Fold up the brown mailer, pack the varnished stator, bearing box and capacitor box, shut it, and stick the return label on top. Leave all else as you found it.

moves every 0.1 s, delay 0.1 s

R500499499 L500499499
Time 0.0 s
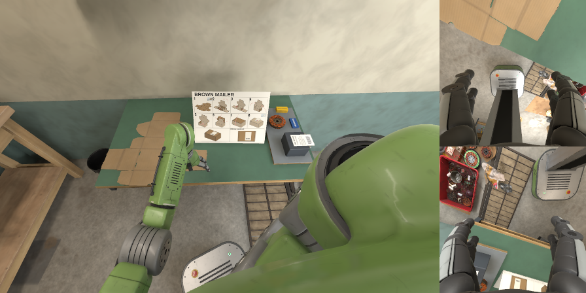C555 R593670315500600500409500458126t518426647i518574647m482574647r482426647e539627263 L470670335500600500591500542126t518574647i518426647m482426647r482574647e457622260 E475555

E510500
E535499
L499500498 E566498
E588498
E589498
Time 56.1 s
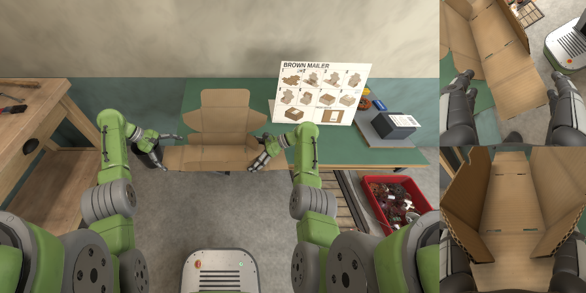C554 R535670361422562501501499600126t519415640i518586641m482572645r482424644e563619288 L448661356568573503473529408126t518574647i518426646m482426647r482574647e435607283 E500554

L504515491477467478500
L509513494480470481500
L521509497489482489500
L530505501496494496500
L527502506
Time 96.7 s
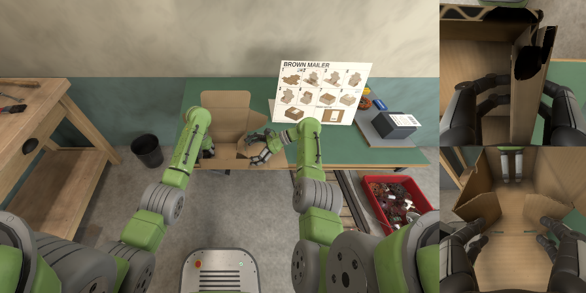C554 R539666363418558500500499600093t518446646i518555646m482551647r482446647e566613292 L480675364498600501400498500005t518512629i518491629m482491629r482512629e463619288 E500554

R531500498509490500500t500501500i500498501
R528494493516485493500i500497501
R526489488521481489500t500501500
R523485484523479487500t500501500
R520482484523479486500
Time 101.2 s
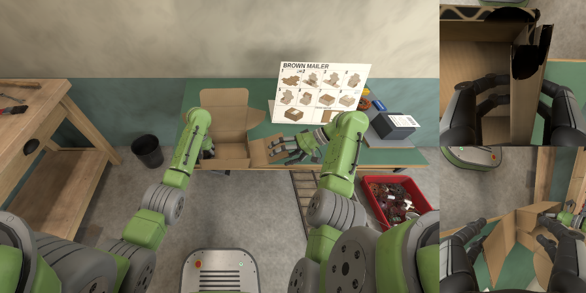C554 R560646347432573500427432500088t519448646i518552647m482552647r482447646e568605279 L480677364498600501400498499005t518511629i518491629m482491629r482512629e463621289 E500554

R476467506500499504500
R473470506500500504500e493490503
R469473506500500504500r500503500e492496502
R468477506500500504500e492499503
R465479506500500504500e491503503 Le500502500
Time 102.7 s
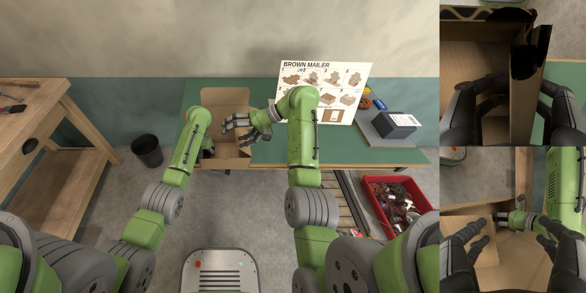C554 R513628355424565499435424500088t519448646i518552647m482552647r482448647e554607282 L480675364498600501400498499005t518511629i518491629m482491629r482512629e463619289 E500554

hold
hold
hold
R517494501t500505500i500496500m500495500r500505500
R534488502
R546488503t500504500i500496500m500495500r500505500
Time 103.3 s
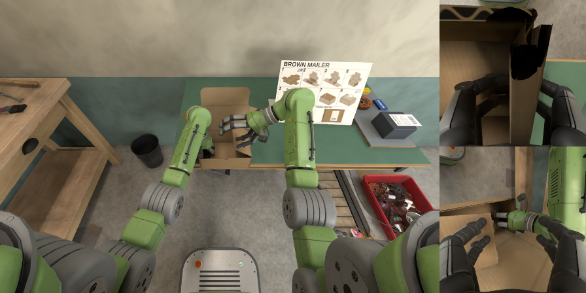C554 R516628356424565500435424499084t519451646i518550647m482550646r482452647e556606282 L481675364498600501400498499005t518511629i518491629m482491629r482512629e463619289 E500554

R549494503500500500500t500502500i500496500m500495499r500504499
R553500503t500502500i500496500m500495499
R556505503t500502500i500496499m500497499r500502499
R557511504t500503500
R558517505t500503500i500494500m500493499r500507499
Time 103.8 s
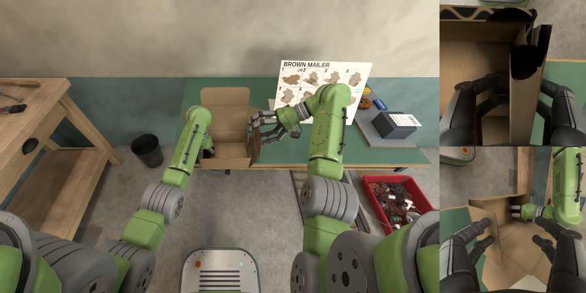C554 R543627357423564500436423500074t519454646i518544646m482543645r482457646e566599287 L481675364498600501400498499005t518511629i518491629m482491629r482512629e463619289 E500554

R557523505t500514499i500480498m500480497r500520497
R556527504t500501499i500500499m500501500r500499500
R556531504
R554534504
R538536504
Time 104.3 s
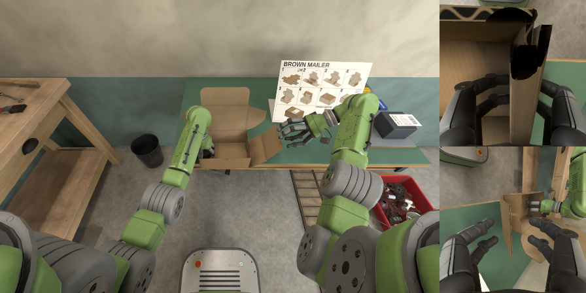C554 R572640360423564499436423499066t519458645i518540645m482540645r482460645e582598295 L480675364498600501400498499005t518511629i518491629m482491629r482512629e463619289 E500554

R517536503
R498531503e500519503
R485524503501501500500
R473516504500501502500
R465507504500501504500
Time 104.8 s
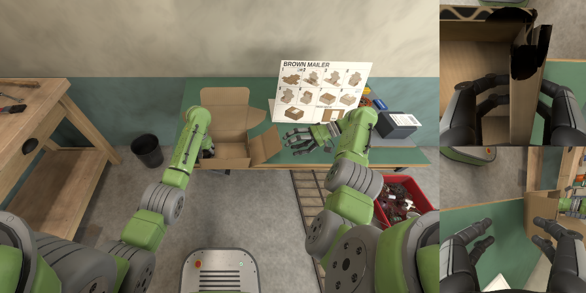C554 R575655362422563499437422499069t519457645i518543645m482542645r482457645e582606297 L480675363498600501400498499005t518511629i518491629m482491629r482512629e462619289 E500554

R463494504500500504500
R464485503500500504500
R465481502501500504500
R464483501500500505500
R463487500500500504500
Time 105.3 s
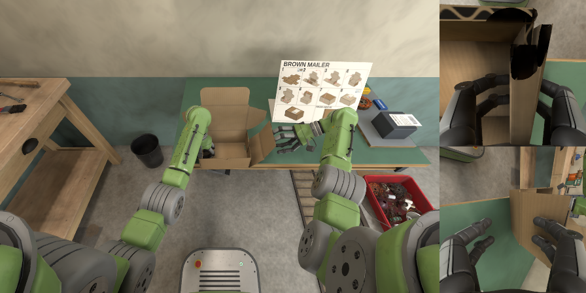C554 R557651363418558500442418500069t519457645i518543645m482543645r482457645e574608294 L480675364498600501400498499005t518511629i518491629m482491629r482512629e463619289 E500554

R464491500500500504500
R464494499
R466496500500500502500
R470501499
R475504499
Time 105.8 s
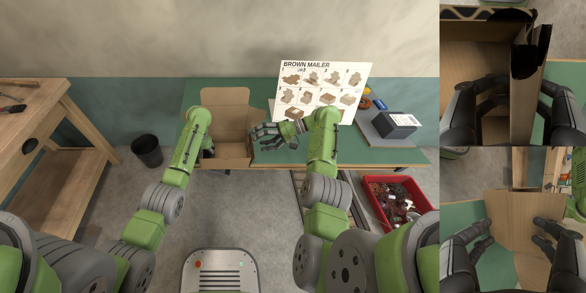C554 R540647364416554500446416500069t519457645i518542645m482543645r482457645e566611291 L480675364498600501400498499005t518511629i518491629m482491629r482512629e463619289 E500554

R479506500500500497500i500501501
R483507500500500493500
R486508500500500490500
R489508499500500488500i500501500
R491508500500500486500
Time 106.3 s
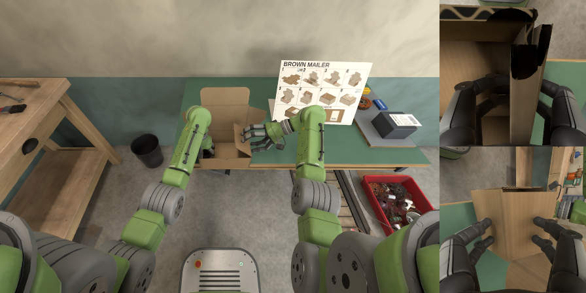C554 R531651364421562500438421500070t519457645i518543646m482543645r482457645e561614289 L480675364498600501400498499005t518511629i518491629m482491629r482512629e463619289 E500554

R493509500500500484500
R495510500500500482500
R497510499500500480500
R499509499501500479500 Lt500494497i500513492
R500507500501500480500i500499500
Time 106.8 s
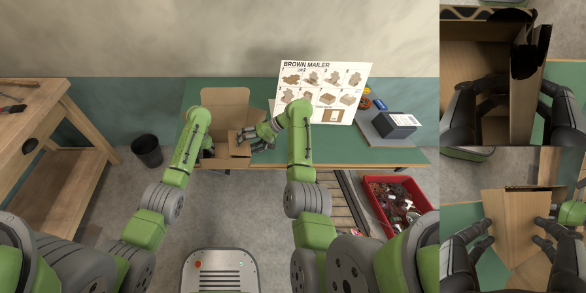C554 R530656364443582500418443500071t519457645i518544645m482544645r482457645e555614288 L481675364498600501400498499005t518511629i518491629m482491629r482512629e463619289 E500554

R501506500500500483500
R501504500500500487500
R500502499500500493500
Ri500498500
Rm500499501
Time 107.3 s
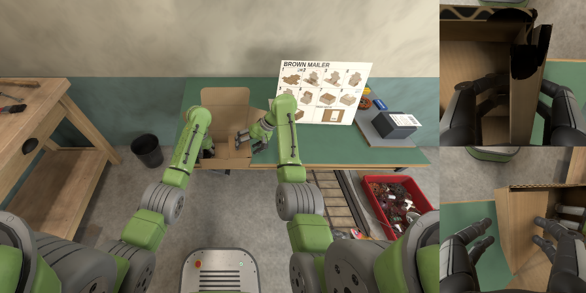C554 R531658364463593500407463500071t519457645i518544645m482544645r482457645e552614288 L481675364498600501400498499005t518511629i518491629m482491629r482512629e463619289 E500554

hold
R499501500t500502496i500499500m500499500r500502496
R497504500500500498500t500505493r500505493
R494508500500500495500
R493510500500500494500t500504494r500504493
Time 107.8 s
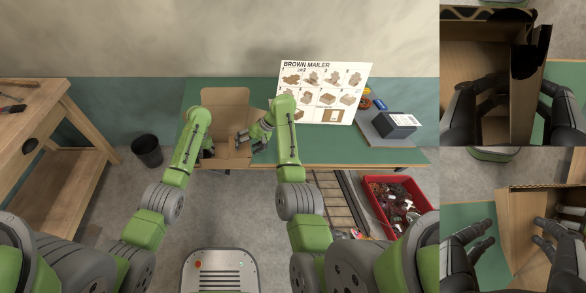C554 R530659364464593500407464499066t518461640i518543645m482543645r482462640e551615288 L481675364498600501400498499005t518511629i518491629m482491629r482512629e463619289 E500554

R494510500500500494500t500503496r500504493
R495509500500500494500r500504493
R496508500500500494500t500501498r500505495
R498508500500500494500r500505498
R499507500500500494500r500505499
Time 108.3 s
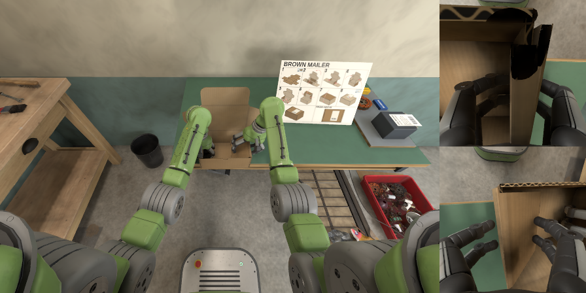C554 R528664364474597500403474500062t518465635i518543645m482543645r482469631e548616288 L481675364498600501400498499005t518511629i518491629m482491629r482512629e463619289 E500554

R500506500500500494500t500501499r500505500
R501506500500500494500t500502498r500501500
R503507499500500494500
R503506499501500494500r500499500
R503506500501500494500t500501499
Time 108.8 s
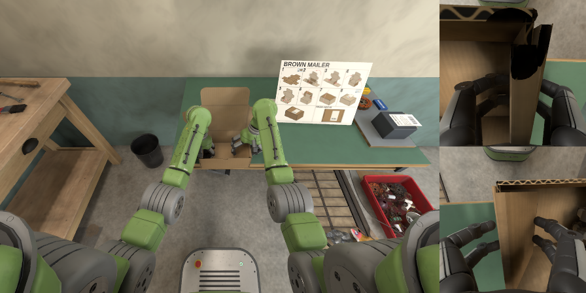C554 R529667364483598500402483500061t518467633i518543645m482543645r482472631e546617288 L481675364498600501400498499005t518511629i518491629m482491629r482512629e463619289 E500554

R503506500500500494500
R504505500500500494500
R505505499500500495500t500501504i500490499m500490499r500506498
R505505500500500495500t500500505
R505506500500500495500
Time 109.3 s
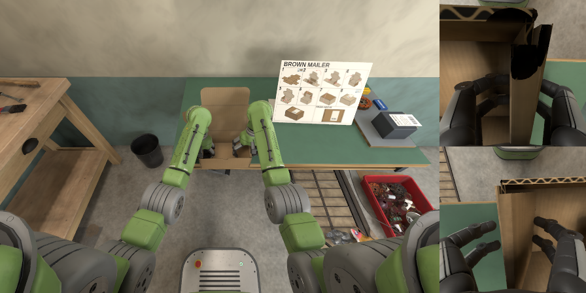C554 R531670364492600500400492499058t518468633i518542645m482542645r482472630e545618288 L481675364498600501400498499005t518511629i518491629m482491629r482512629e463619289 E500554

R503504500500500495500t500501501i500494499m500494499r500503500
R502503499500500495500t500502499i500495498m500495498r500503499
R501502500t500503498i500494498m500494498r500504499
R501502500t500503497i500493497m500493497r500504498
R502502500t500503498i500492497m500492497r500504499
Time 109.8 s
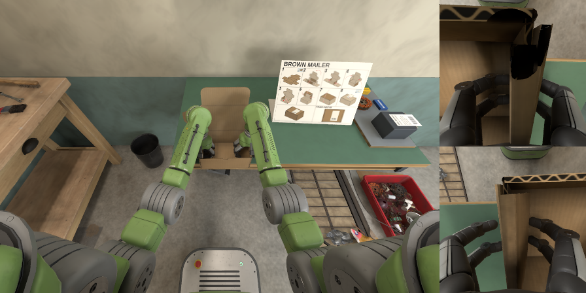C554 R533672364500600500400500499047t518470635i518533643m482534643r482480628e544618288 L481675364498600501400498499005t518511629i518491629m482491629r482512629e463619289 E500554

Rt500503498i500491497m500491497r500504499
R502501500t500503498i500491496m500491496r500504499
Rt500506496i500489493m500489493r500507499
Rt500508495i500486485m500486485r500510498
Rt500507496r500509498
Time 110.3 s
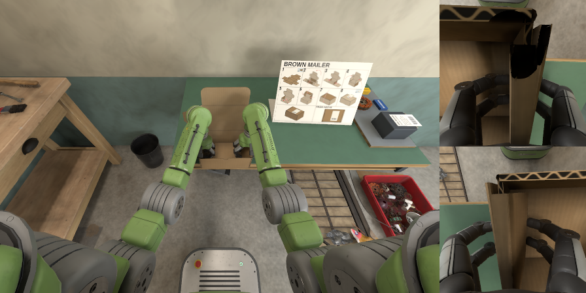C554 R533672364500600500400500499035t518477630i518528638m482528638r482486627e544619288 L481675364498600501400498499005t518511629i518491629m482491629r482512629e463619289 E500554

Ri500489490m500489490r500509497
Rm500492495r500509496
Rt500501500r500509496
Rt500501500i500493497m500492497r500509496
Rt500502499i500492496m500492496r500509495
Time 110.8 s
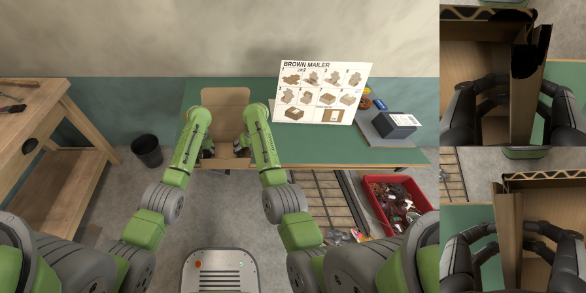C554 R533672364500600500400500500023t518483627i518522629m482522629r482489627e544619288 L481675364498600501400498499005t518511629i518491629m482491629r482512629e463619289 E500554

Rt500502499i500491496m500491496r500510495
Rt500502499m500491496
Ri500491496m500491496r500511495
Rt500502500m500491496r500511494
Rt500502499i500492495m500491495r500512493
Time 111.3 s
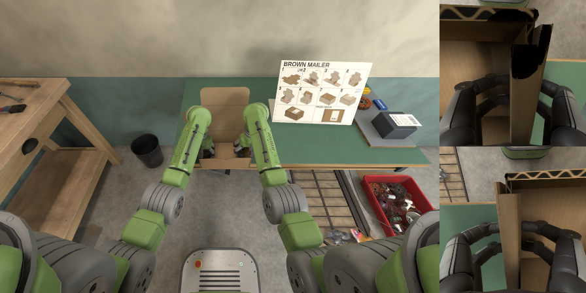C554 R533672364500600500400500500017t518485626i518518628m482518628r482490627e544619288 L481675364498600501400498499005t518511629i518491629m482491629r482512629e463619289 E500554

Ri500492495m500491495r500512493
Rt500501499i500492496r500512493
Rm500492496r500513493
R499500500500500500500t500501500r500512493
Rt500503499i500492496m500491495r500515492
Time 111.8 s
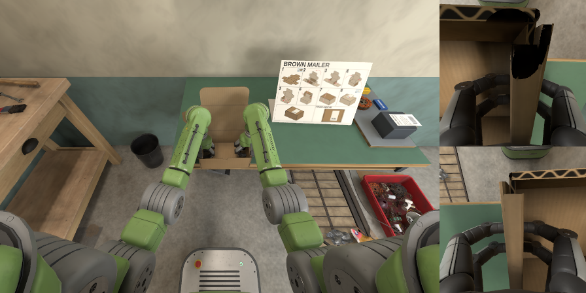C554 R533672364500600500400500500010t518487625i518513626m482513626r482492626e544619288 L480675364498600501400498499005t518511629i518491629m482491629r482512629e463619289 E500554

Rt500511498i500486493m500486493r500522490
Rt500510498
Rr500522488
R498500499t500503498i500492495m500492495r500511494
Rt500499499i500499499m500499499r500499499
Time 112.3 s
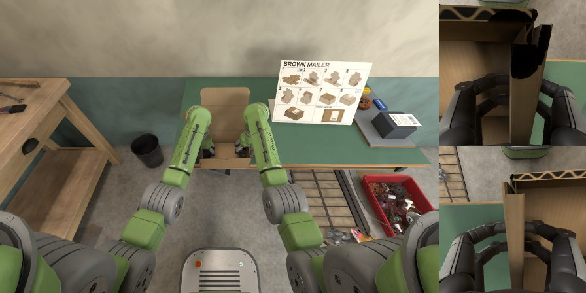C554 R534672364500600500400500500005t518492626i518514628m482514628r482493628e544619288 L480675364498600501400498499005t518511629i518491629m482491629r482512629e463619289 E500554

Rt500498499i500500499m500500499r500498499
Rt500497499i500501499m500501499r500498499
Rt500497500i500502499m500502499r500498499
Rt500497500i500503499m500503499r500498499
Rt500493502i500507501m500507501r500490501
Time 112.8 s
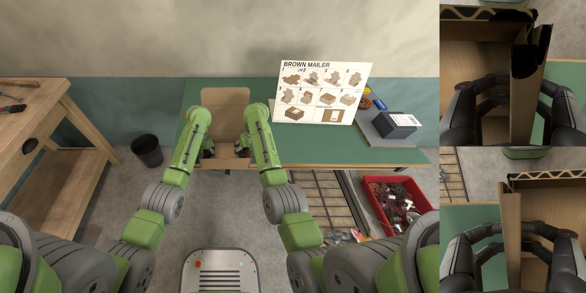C554 R533672364500600500400500500012t518488625i518515627m482516627r482489627e544619288 L481675364498600501400498499005t518511629i518491629m482491629r482512629e463619289 E500554

Rt500492504i500506503m500506503r500488503
Rt500493504i500504503m500503503r500491503
Rm500501502
hold
Rt500499501i500500501
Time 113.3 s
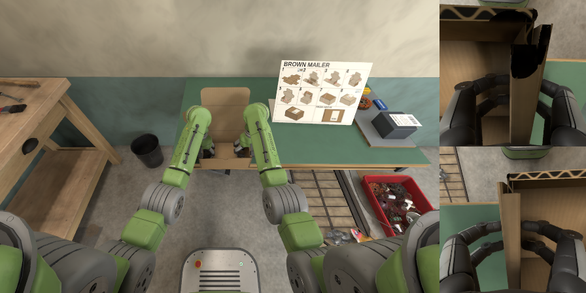C554 R533672364500600500400500500027t518479630i518521630m482522630r482479630e544619288 L481675364498600501400498499005t518511629i518491629m482491629r482512629e463619289 E500554

R499500500
R498500500
R498501500 Lt500494496i500513491r500487494
R499502499
R500503499
hold
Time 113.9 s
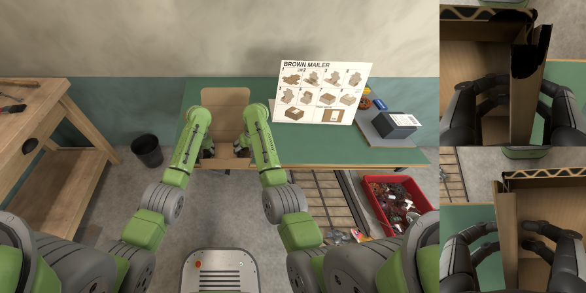C554 R533673364500600500400500500027t518478631i518521631m482522630r482479630e544619288 L481675364498600501400498499005t518511629i518491629m482491629r482512629e463619289 E500554

hold
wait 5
Rt500505500i500495500m500495500r500504500
hold
Rt500505500i500495500m500495500r500504500
Rt500503500i500495500m500495500r500504500
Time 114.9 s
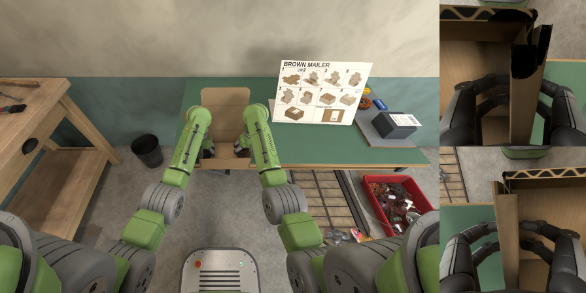C554 R533673364500600500400500500019t518483631i518517631m482518630r482482630e544619288 L481675364498600501400498499005t518511629i518491629m482491629r482512629e463619289 E500554

Rt500502500i500495500m500495500r500504500
Rt500502500i500495500m500495500r500504500
Rt500503500i500495500m500495500r500504500
Rt500504500i500499500m500501500r500504501
Rt500504500i500501500m500501500r500504501
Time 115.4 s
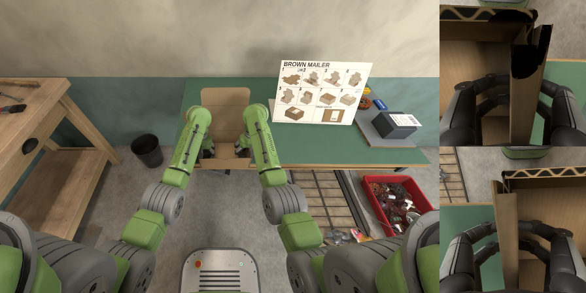C554 R533673364500600500400500500009t518487631i518511631m482512631r482487630e544619288 L481675364498600501400498499005t518511629i518491629m482491629r482512629e463619289 E500554

Rt500501500r500505500
R500500500t500502498i500494497m500494498r500504497
Rt500507495i500484491m500486492r500512492
Rt500512491i500477485m500479486r500519486
R500499500t500513491i500478484m500479485r500520485
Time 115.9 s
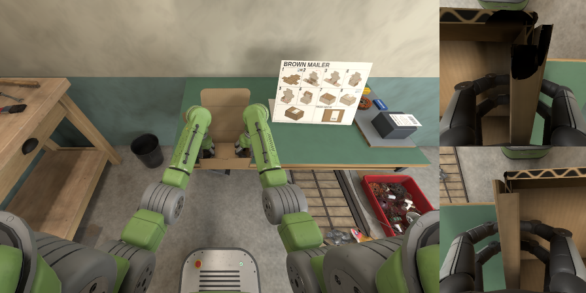C554 R533674364500600500400500500005t518490630i518510630m482511630r482490630e544619288 L481675364498600501400498499005t518511629i518491629m482491629r482512629e463619289 E500554

Ri500478485m500479486
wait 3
Rt500509494i500482489m500483490r500517489
R500500500t500507495i500485491m500487492r500514491
R500502500500500499500t500505497i500488493m500489494r500511493
R500504500t500504497i500490494m500491495r500510494
R500505500500500498500t500504498i500491495m500492496r500508495
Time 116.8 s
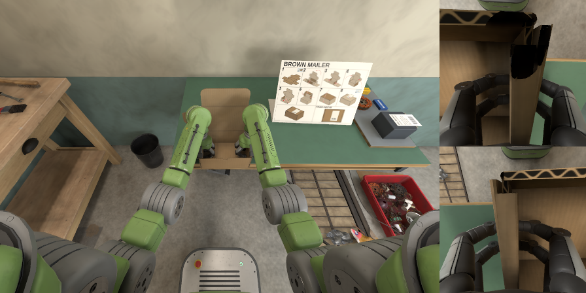C554 R533674364501600500400501500005t518489630i518510630m482510630r482490630e544619288 L481675364498600501400498499005t518511629i518491629m482491629r482512629e463619289 E500554

R500508499t500503498i500492496m500493496
R501510499t500503499i500493497m500494497r500507496
R501513499r500507497
R501515499t500502500i500494498m500495499r500506498
R501516499
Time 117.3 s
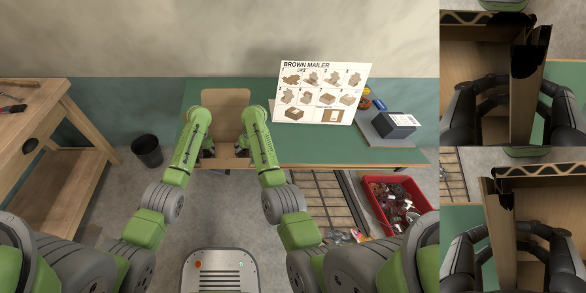C554 R533675365502600501400502500005t518489629i518510629m482511629r482490629e544620289 L481675364498600501400498499005t518511629i518491629m482491629r482512629e463619290 E500554

R501515498t500503499m500494498
hold
hold
R501509498i500493497m500493497 L499505498
R501504497t500506497i500489495m500490495r500510495 L500502499499500500500
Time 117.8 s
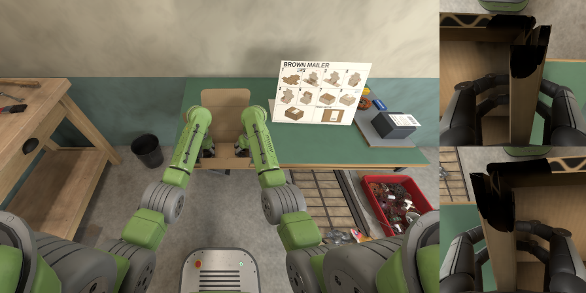C554 R533675365502600501400502500005t518489629i518510630m482511629r482490629e544620289 L481675364498600501400498499005t518511629i518491629m482491629r482512630e463619290 E500554

R501499498i500488494m500489494r500511494 L500499500t500495497i500512492m500510494r500488495
R501495498t500506496 L500495500
R500491498i500488493 L500492499
R500489497 L499490497
R499492496 L498492496
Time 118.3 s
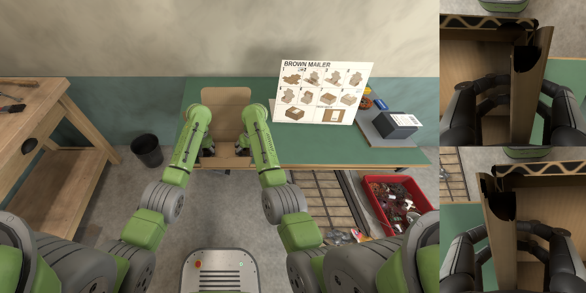C554 R533673363502600500400502500005t519489630i518510630m482510630r482489629e544619287 L481673363498600500400498499005t518512629i518491629m482491629r482511630e463618288 E500554

R497495496 L497495496
R495498496 L495497496r500489495
R493498494 L493498495i500511493
R491499492 L491498493
R491499491 L491498492m500510494
